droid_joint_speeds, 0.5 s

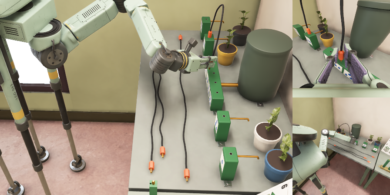R joints -57 112 97 113 137 98 -113, 819 184 141, 57 74 -37, 80 -59 6, 16. Torso joints 560. Base. Camera 939 -894 905, -25 70 -67, 95 33 -1

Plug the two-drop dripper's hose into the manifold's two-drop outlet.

[0.03, -0.02, 0.25, -0.01, 0.33, -0.06, -0.04, 1.00, 0.000, 0.000, 0.000, 0.000]
